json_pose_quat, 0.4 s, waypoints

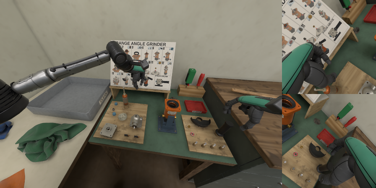R 377 -365 204, -1 0 -100, 100 4 -1, 60, tips 15 9 125, 24 84 125, 6 84 126, -10 40 66, -22 39 59. L 576 10 225, 3 -2 -100, -84 55 -3, 13, tips 15 -27 124, 16 -66 125, 6 -44 73, -10 -40 66, -21 -39 59. Base. Head 0 31. Camera 154 0 516, 77 0 -64, 0 -100 0
{"right": {"position": [0.377, -0.365, 0.204], "rotation": [0.002, -0.693, -0.720, 0.002], "gripper": 0.060, "thumb": [0.015, 0.009, 0.125], "index": [0.024, 0.084, 0.125], "middle": [0.006, 0.084, 0.126], "ring": [-0.010, 0.040, 0.066], "little": [-0.022, 0.039, 0.059]}, "left": {"position": [0.576, 0.010, 0.225], "rotation": [0.008, -0.476, 0.879, -0.014], "gripper": 0.013, "thumb": [0.015, -0.027, 0.124], "index": [0.016, -0.066, 0.125], "middle": [0.006, -0.044, 0.073], "ring": [-0.010, -0.040, 0.066], "little": [-0.021, -0.039, 0.059]}, "base": [0.000, 0.000, 0.000], "head": [0.000, 0.549]}

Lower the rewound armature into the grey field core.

{"right": {"thumb": [0.015, 0.009, 0.124], "ring": [-0.010, 0.040, 0.065], "little": [-0.021, 0.039, 0.059]}, "left": {"position": [0.621, 0.099, 0.209], "rotation": [0.015, -0.513, 0.858, -0.024], "thumb": [0.014, -0.026, 0.124], "index": [0.015, -0.067, 0.125], "middle": [0.006, -0.044, 0.075], "little": [-0.021, -0.039, 0.060]}}
